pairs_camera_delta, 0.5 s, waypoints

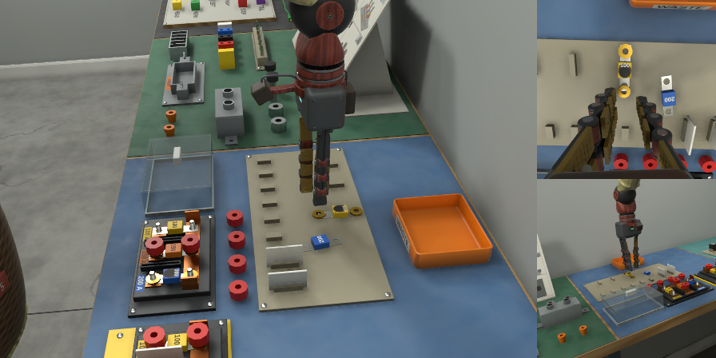R 74 11 880, 3 82 57, 15 56 -81, 25. Camera 583, -4 -82 -57

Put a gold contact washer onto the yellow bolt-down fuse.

position x=+10 y=+15 z=+13 rotation rx=+0.1 ry=+0.4 rz=-0.5
